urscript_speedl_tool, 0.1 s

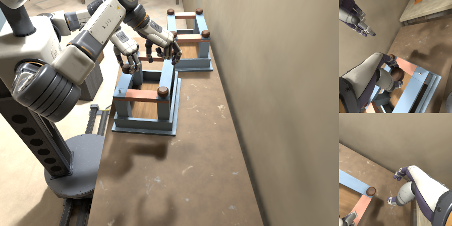R -28 431 650, 0 100 0, 100 0 -9, 62, tips 15 8 125, 23 85 126, 6 85 125, -10 40 66, -21 39 60. L -170 528 740, 0 100 0, -80 0 59, 39, tips 15 -20 124, 24 -73 125, 6 -74 125, -10 -43 55, -22 -42 51. Camera 821, -1 73 68, 100 1 0

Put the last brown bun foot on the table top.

speedl(in_tool([-0.001, 0.000, 0.000, 0.00, 0.00, 0.00]), a=5) # right
rq_move(90) # right
set_thumb([0.000, 0.000, 0.000]) # right
set_index([0.000, 0.000, 0.000]) # right
set_middle([0.000, 0.000, 0.000]) # right
set_ring([0.000, 0.000, 0.000]) # right
set_little([0.000, 0.000, 0.000]) # right
speedl(in_tool([0.127, 0.023, 0.108, 0.00, 0.09, 0.18]), a=5) # left
rq_move(191) # left
set_thumb([0.000, 0.000, 0.000]) # left
set_index([0.000, 0.000, 0.000]) # left
set_middle([0.000, 0.000, 0.000]) # left
set_ring([0.000, 0.000, 0.000]) # left
set_little([0.000, 0.000, 0.000]) # left
